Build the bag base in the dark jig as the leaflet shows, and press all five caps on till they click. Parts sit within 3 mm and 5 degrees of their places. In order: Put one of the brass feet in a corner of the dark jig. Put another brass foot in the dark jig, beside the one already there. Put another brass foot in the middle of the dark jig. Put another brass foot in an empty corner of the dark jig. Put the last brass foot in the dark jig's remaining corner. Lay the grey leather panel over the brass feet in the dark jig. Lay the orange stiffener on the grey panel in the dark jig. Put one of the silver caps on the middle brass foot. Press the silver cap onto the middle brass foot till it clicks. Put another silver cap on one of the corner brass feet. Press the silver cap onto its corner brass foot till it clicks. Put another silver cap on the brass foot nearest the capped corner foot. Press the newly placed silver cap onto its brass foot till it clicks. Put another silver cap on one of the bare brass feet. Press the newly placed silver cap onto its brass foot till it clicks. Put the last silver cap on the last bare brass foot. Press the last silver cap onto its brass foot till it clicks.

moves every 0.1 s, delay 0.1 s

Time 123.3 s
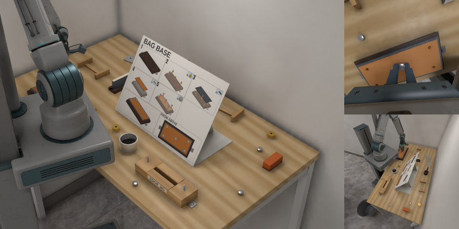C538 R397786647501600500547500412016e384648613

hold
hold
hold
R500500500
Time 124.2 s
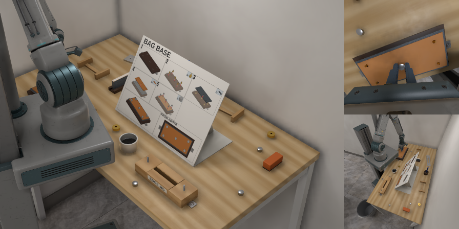C538 R394788646500600500547500412016e382649613

R499508499
R500506500
hold
hold
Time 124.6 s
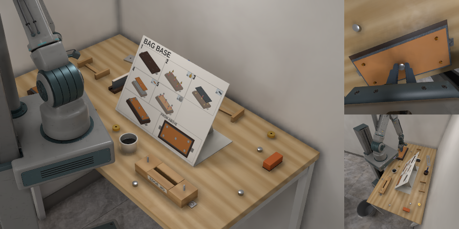C538 R392790645500600500547500412016e382650615

R501499500
R501492500
R505488503
R509488504
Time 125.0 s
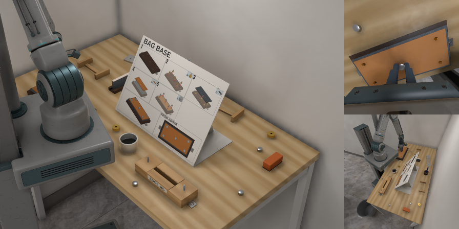C538 R393789646500600500547500412016e382649614

R507494504
hold
hold
R500499499
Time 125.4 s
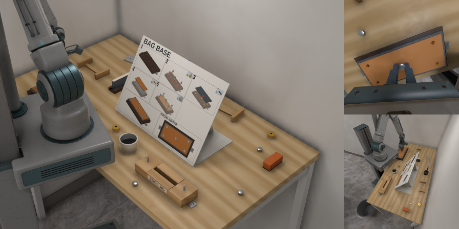C538 R395786647500600500547500412016e383648612

R499500499
R495504498
R492508497
R493509497
